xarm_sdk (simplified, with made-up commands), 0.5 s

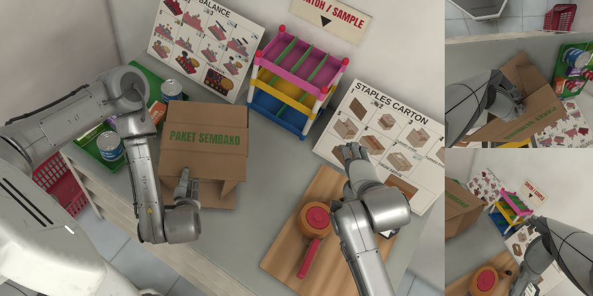R 616 -328 1153, 13 6 -99, 90 40 14, 104, tips 6 -39 115, 25 142 112, 7 142 113, -12 143 109. L 492 59 1021, 89 45 -6, 6 2 100, 0, tips 17 -42 133, 23 -56 135, 6 -57 134, -12 -56 131. Base. Camera 79 -226 2024, 46 21 -86, 50 -86 6
right.set_servo_cartesian([615.6, -327.7, 1152.7, 171.7, -0.1, 114.1])
right.set_gripper_position(850)
right.move_thumb(5.7, -39.0, 114.9)
right.move_index(24.8, 142.5, 111.8)
right.move_middle(6.9, 142.4, 112.7)
right.move_ring(-11.5, 142.7, 108.6)
left.set_servo_cartesian([492.0, 58.6, 1020.7, 93.7, -0.4, 116.5])
left.set_gripper_position(0)
left.move_thumb(17.3, -42.4, 133.4)
left.move_index(23.2, -56.1, 134.9)
left.move_middle(5.9, -56.7, 134.4)
left.move_ring(-11.7, -56.4, 131.3)
base.move(0.0, 0.0, 0.0)

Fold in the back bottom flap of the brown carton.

right.set_servo_cartesian([615.6, -327.4, 1152.8, 171.7, -0.1, 114.1])
right.move_thumb(5.7, -38.6, 115.6)
right.move_index(24.7, 142.5, 111.8)
right.move_middle(6.9, 142.4, 112.6)
right.move_ring(-11.5, 142.9, 108.5)
left.set_servo_cartesian([540.4, 22.3, 1109.5, 118.5, 0.2, 120.5])
left.set_gripper_position(1)
left.move_thumb(19.2, -71.4, 119.5)
left.move_index(20.9, -38.7, 126.4)
left.move_middle(5.6, -49.3, 130.7)
left.move_ring(-11.4, -51.0, 128.9)
base.move(-0.1, 0.0, 0.0)
